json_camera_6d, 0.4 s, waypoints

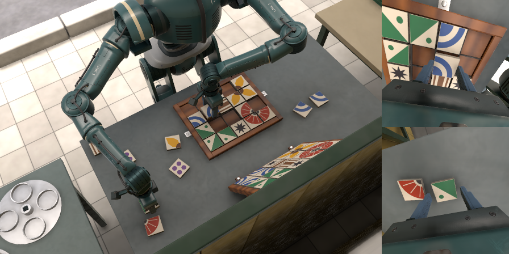R -149 256 1229, 4 49 87, -49 -75 44, 70. L 74 -73 1389, 4 50 86, -50 -74 45, 55. Base. Camera 1220, -3 -50 -87
{"right": {"position": [-0.149, 0.256, 1.229], "rotation": [-0.869, 0.447, -0.213, -0.494, -0.747, 0.444], "gripper": 0.070}, "left": {"position": [0.074, -0.073, 1.389], "rotation": [-0.862, 0.456, -0.221, -0.505, -0.735, 0.452], "gripper": 0.055}, "base": [0.000, 0.000, 0.000]}

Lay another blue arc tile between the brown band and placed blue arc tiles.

{"right": {"position": [-0.147, 0.262, 1.238], "rotation": [-0.873, 0.441, -0.210, -0.486, -0.751, 0.446], "gripper": 0.070}, "left": {"position": [0.076, -0.065, 1.402], "rotation": [-0.858, 0.462, -0.225, -0.512, -0.731, 0.452], "gripper": 0.047}, "base": [0.000, 0.000, 0.000]}
